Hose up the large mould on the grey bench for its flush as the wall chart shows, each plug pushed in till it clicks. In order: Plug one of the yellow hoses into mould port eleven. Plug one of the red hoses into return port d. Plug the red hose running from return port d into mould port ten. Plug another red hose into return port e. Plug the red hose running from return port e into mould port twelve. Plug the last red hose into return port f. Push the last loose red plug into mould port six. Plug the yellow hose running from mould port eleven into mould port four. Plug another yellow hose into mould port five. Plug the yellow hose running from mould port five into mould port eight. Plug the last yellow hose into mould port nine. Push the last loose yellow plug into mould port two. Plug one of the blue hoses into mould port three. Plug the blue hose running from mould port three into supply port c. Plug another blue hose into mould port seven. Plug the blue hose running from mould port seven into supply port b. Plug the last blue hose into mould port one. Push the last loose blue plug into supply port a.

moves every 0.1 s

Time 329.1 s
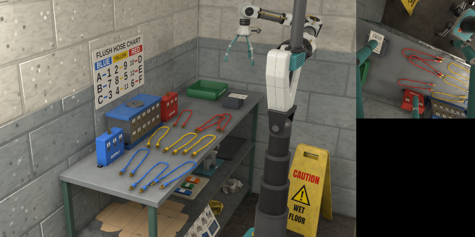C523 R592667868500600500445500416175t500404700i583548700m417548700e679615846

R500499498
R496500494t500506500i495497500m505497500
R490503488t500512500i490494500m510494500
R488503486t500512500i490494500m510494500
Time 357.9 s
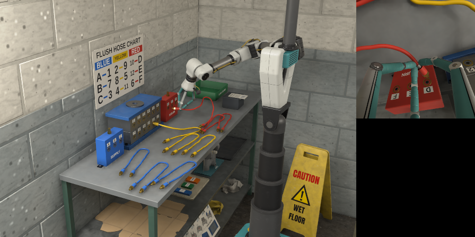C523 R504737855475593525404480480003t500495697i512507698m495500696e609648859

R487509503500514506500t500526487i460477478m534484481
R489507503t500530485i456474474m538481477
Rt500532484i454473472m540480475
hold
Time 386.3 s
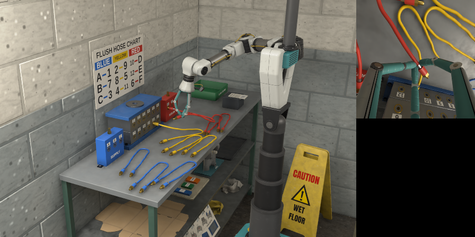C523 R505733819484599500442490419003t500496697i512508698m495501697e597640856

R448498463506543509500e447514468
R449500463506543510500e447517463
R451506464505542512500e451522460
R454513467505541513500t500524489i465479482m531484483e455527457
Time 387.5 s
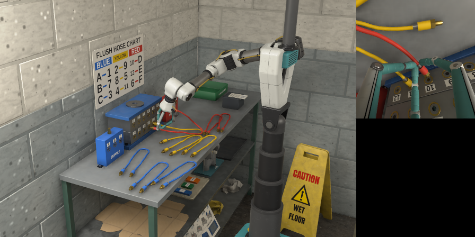C523 R475748805474592528404476488003t500496697i512508698m496501697e569658831

Rt500532483i455473473m540478474
hold
hold
R499498500
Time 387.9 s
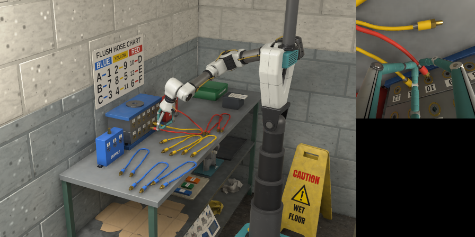C523 R474748805474592528404476488002t500496697i512508698m496501697e569658831

R498497503
R497496505
R496496506
R496497505
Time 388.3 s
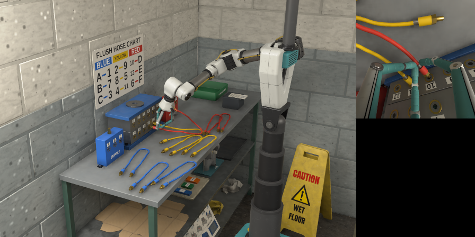C523 R473747807474592528404476488002t500496697i512508698m496501697e569658831

R495499504
R496501502
R496502501
R497501501
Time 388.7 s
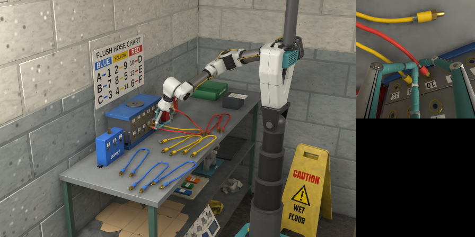C523 R472748808474592528404476488002t500496697i512508698m496501696e569658831

R496500502
R495499501500502501500
R494499499500504501500m540479474
R492498498501506501500
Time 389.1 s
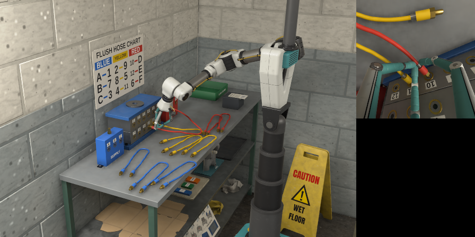C523 R471748808474592528403476490003t500495697i512507698m496500696e568658830

R492498498501506501500
R493498498501505501500
R495498499
hold
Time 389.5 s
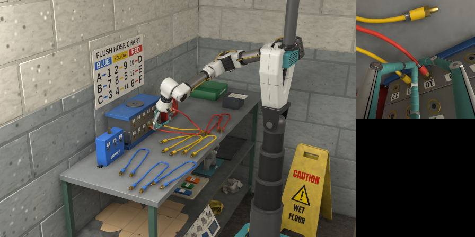C523 R470748808475592530403476495003t500494697i513506698m496500696e566659828

hold
R496496501
R495495501
R493494502
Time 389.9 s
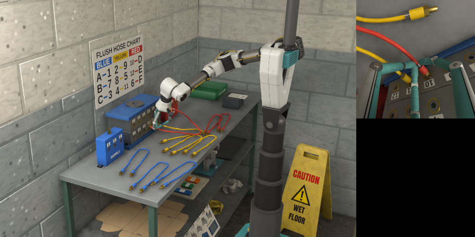C523 R470748808475592530403476495003t500494697i513506698m496499696e566659827

R491495503
R489495503
R487495504
R486495504
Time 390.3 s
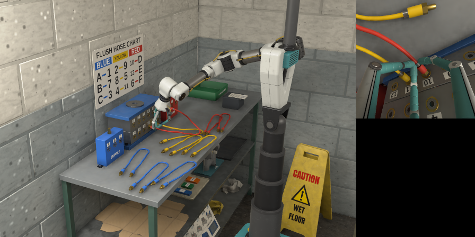C523 R469747808476592530403476495005t500492697i513504698m497497696e565658827

R485495505
Rt500537482
R490496503
hold
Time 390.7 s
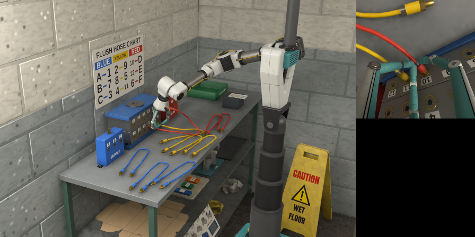C523 R467747809476592530403477495006t500490698i514502698m497495695e564658825

hold
hold
hold
hold
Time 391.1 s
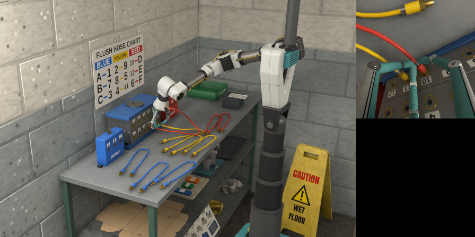C523 R467747809476593530403477495007t500490698i514502698m497495695e564658825

hold
hold
R496497500t500535484i456481476m535486479
R500499498t500520492i472490488m519495491
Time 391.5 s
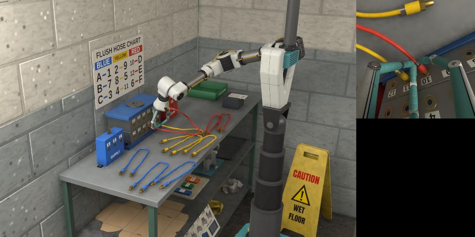C523 R467747809476592530403477495006t500490698i514502698m497496695e564658825

R502499497t500501499i492501498m497507501
R503499497t500492502i502507502m488513504e504498506
R504497496t500490502i502507502m488513504
R505494496t500490502i502506501m489513504
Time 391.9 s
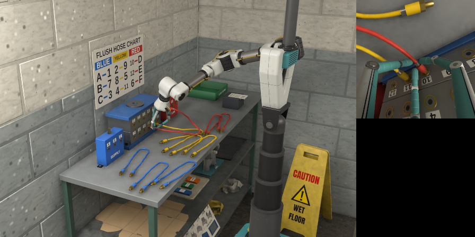C523 R468747808475592530403475495021t500483699i515508700m486508699e565658827

R507484495500499500500t500492502i501505501
R510474496500497499500t500497501i501501500m499501500
R521473502499488496500t500502500i500499500m501499500
R533479508497478492500
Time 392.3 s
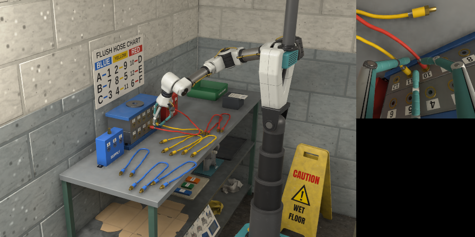C523 R472740808475593528403477488026t500480700i516510700m484510700e567655831

R544486513496470490500t500503499e536478543
R550489516495464489500
R553491516495462490500
R554491516494460491500
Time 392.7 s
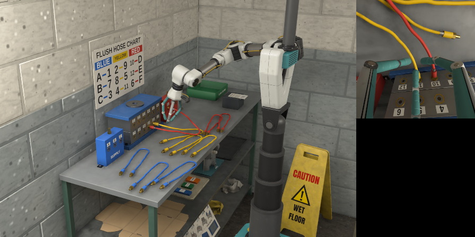C523 R488737812477596514413486453024t500482699i516510700m485509700e580648845

R555492516494460493500
R554492517494459494500
R554492516494459496500e554481529
R554493516493459497500
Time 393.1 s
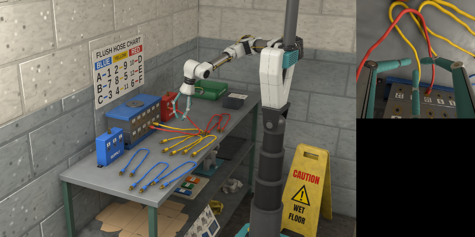C523 R506735816480598498441486420024t500482699i516510700m485509700e598643856

R554493516493459499500
R555494517492459500500
R554494517492460502500
R552497516492460504500
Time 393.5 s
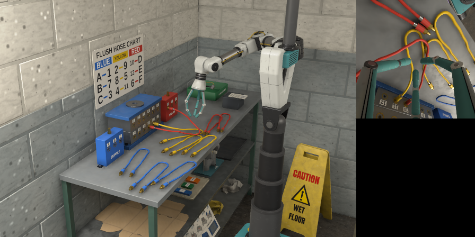C523 R521734820484597483476480405024t500482699i516510700m485509700e616638862

R548507515492462506500
R541518512492465506500
R527527508494473505500e520508501
R514530504496482504500e505510499
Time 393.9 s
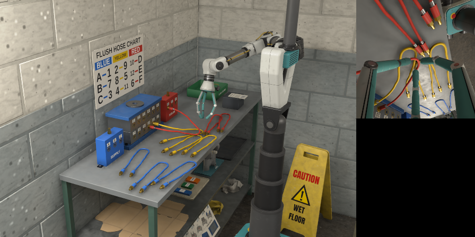C523 R536739824487594468518471406024t500482699i516510700m485509700e629639864

R505522501498490502500
hold
hold
hold
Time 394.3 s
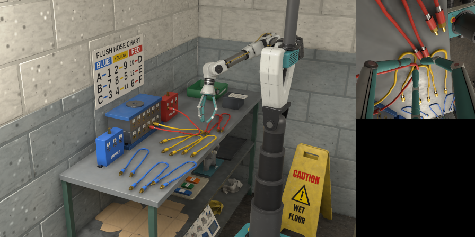C523 R536744824488593466524470408024t500482699i516510700m485509700e629641864

hold
hold
R501504497500499500500
R502510496500498500500
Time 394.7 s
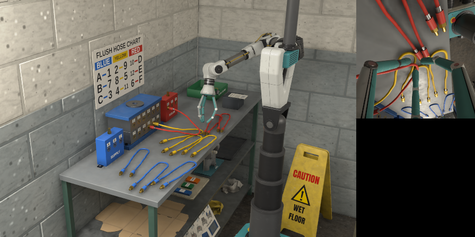C523 R536745824488593466524470408024t500482699i516510700m485509700e629641864

R503518496
R503524496501498500500
R503526496501498500500
R502525497
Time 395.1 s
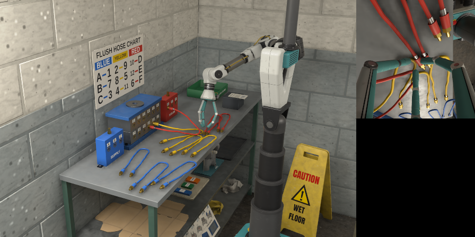C523 R537752823489593466527470408024t500482699i516510700m485509700e627644863

R502521497
R502516498
R502509498500500501500
hold
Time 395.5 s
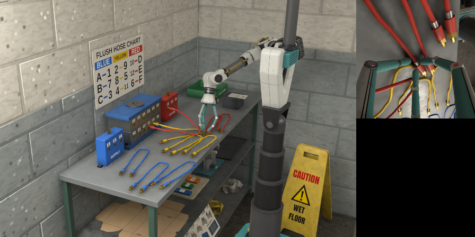C523 R538757823489593466527470408022t500482699i514509699m485509700e626647862

Ri501500500
hold
Ri502500500
hold
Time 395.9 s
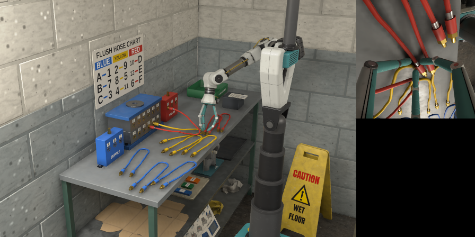C523 R538757823488593466527470408022t500483699i514509699m485509700e627647862

Rt500499501
Ri502500501
R501502498t500503501i498498501m504498500
R501505498t500505500i497498500m504497500
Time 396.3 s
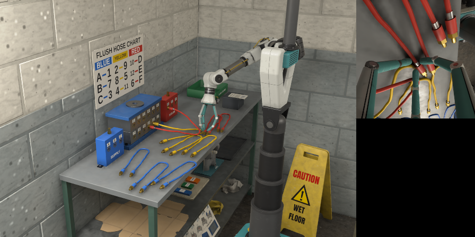C523 R538757823488593466527471408018t500485699i514508700m486508700e627647862

R501507498t500505500i496498500m504497500
R501507498t500504500i495498500m501500500
Rt500503501i499500500m500501500
Rt500502501
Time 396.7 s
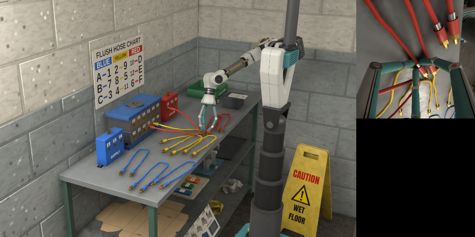C523 R537758824488593467527471408013t500492699i513509700m487508700e626647862

Rt500503501i500499499
Rt500499501
Rt500509496i484489493m515490494
Rt500522489i466479483m532480484
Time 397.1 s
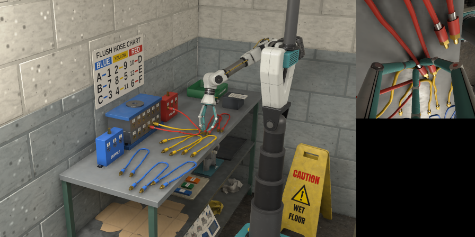C523 R537758823488593466527470408010t500495698i512509699m488507698e626648862

Rt500535481i452470470m547472471
hold
Rm542477474
Ri455469472
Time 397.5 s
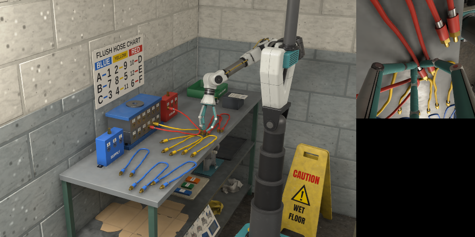C523 R537758823488593466528470409001t500498696i509511698m497498694e626648862

Rm536483478
hold
hold
hold
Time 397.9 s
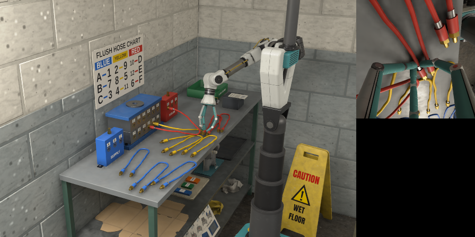C523 R537758823488593466528470409002t500498696i509511698m495497695e626648862

hold
hold
R501504500
hold
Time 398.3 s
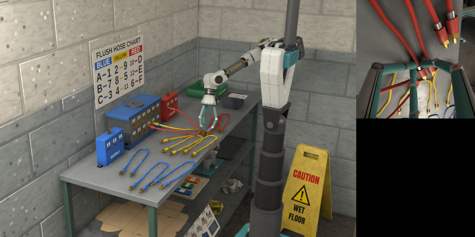C523 R538758823488593466528470409002t500498696i509511698m495496694e626648862

hold
hold
R500502500
R500493500e499495501
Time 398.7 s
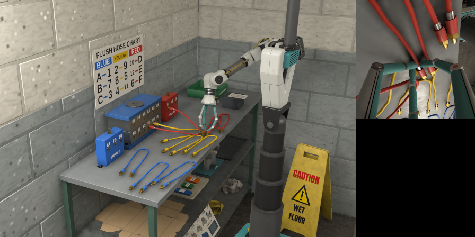C523 R538758823488593466528470409003t500498696i509511698m494495695e626648862

R500480500e503488503
R500462500
R499446500500501500500t500524488i463473479m532491484
R494439508502505498500t500517493i472479487m523496491
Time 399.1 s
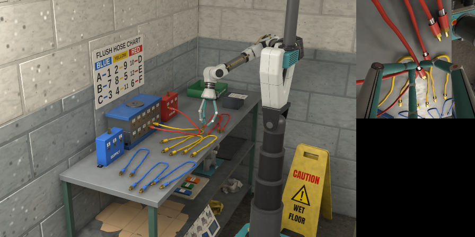C523 R537747824488593466527470408004t500498696i509511698m494494695e628643863

R486441519503511497500t500515494i475480488m521498492
R475454534505520495500t500519492i470478485m525495489e494478502
R468469545506528494500t500523489i465475481m530492485e484485500
R467482546507534494500t500526487i461472477m534490482e481489499
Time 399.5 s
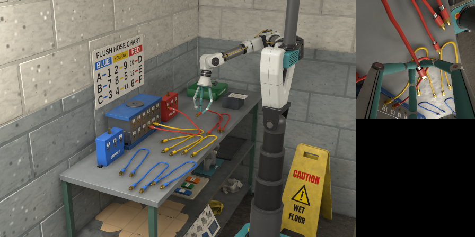C523 R531734833487595473509474404004t500498697i510511698m493494695e627636864

R470490542508538495500t500525487i462473478m533491483
R475494535509539496500t500518492i471478486m524496490
R479495530508540498500t500511496i479483491m517500495
R481496525508540500500t500515494i474480488m521497492
